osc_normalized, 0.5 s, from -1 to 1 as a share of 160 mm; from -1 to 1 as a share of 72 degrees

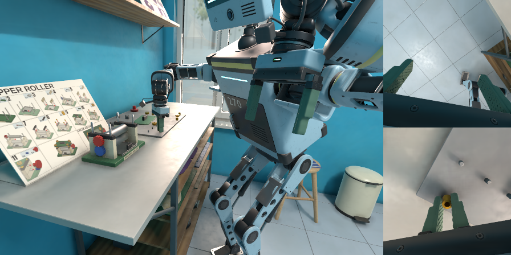R 384 -277 30, 0 0 -100, 13 -99 0, 15. L 350 394 267, 19 8 -98, 1 -100 -8, 110. Base. Camera 643 670 370, -39 -86 -32, -91 40 4

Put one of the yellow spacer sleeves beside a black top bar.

[0.096, 0.069, 0.476, -0.002, 0.007, 0.055, 1.00, 0.000, 0.000, 0.000, 0.000, 0.000, 0.000, -1.00, 0.000, 0.000, 0.000]
